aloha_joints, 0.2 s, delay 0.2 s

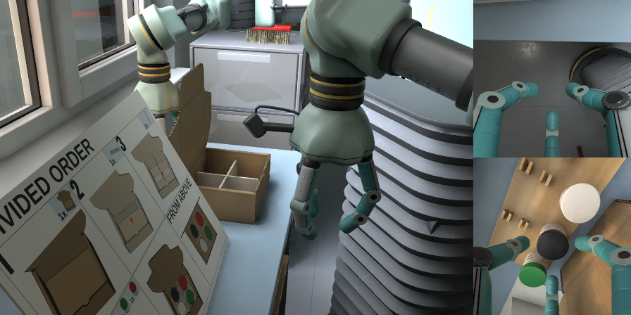R joints 89 33 -92 76 122 -105 -71, 592 -222 813, 0 0 -100, -84 55 0, 65, tips 0 -40 147, 35 20 146, -36 21 147. L joints 85 43 -73 107 -138 132 -77, 480 219 890, 0 0 -100, -3 -100 0, 40, tips 0 28 147, 24 -14 147, -24 -14 147. Torso joints 252. Base. Camera 768 657 1199, -33 -85 -41, -93 36 2
[1.480, 0.749, -1.266, 1.859, -2.411, 2.301, -1.347, 0.28, 0.000, 0.028, 0.147, 0.024, -0.014, 0.147, -0.024, -0.014, 0.147, 1.547, 0.574, -1.609, 1.322, 2.137, -1.829, -1.237, 0.46, 0.000, -0.040, 0.147, 0.035, 0.020, 0.146, -0.036, 0.021, 0.147, 0.252, 0.000, 0.000, 0.000]

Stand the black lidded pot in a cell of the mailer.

[1.480, 0.749, -1.265, 1.859, -2.411, 2.301, -1.347, 0.28, 0.000, 0.028, 0.147, 0.024, -0.014, 0.147, -0.024, -0.014, 0.147, 1.496, 0.572, -1.601, 1.315, 2.083, -1.787, -1.259, 0.36, 0.000, -0.032, 0.147, 0.029, 0.017, 0.146, -0.029, 0.017, 0.147, 0.252, 0.000, 0.000, 0.000]
